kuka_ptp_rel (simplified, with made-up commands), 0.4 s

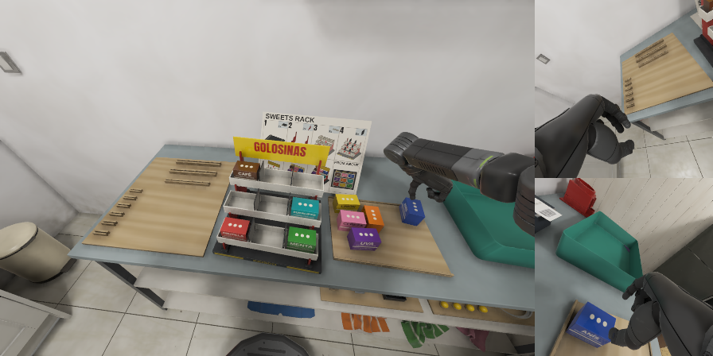R joints 95 35 -120 56 69 -98 127, 552 -469 128, -5 -20 -98, -25 -95 21, 35, tips 15 12 124, 16 81 125, 6 43 74, -10 41 66, -21 39 59. L joints 108 136 -71 139 93 -84 18, 167 479 292, 0 0 -100, -96 -29 0, 18, tips 13 -29 124, 21 -62 125, 4 -62 125, -10 -40 66, -22 -39 60. Torso joints 313. Base. Camera 87 8 610, 73 7 -68, 9 -100 0

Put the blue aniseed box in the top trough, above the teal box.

R: PTP_REL {A1 -3.73, A2 -2.55, A3 0.73, A4 -6.10, A5 -0.49, A6 2.65, A7 -1.44}
R: GRIP(34.6)
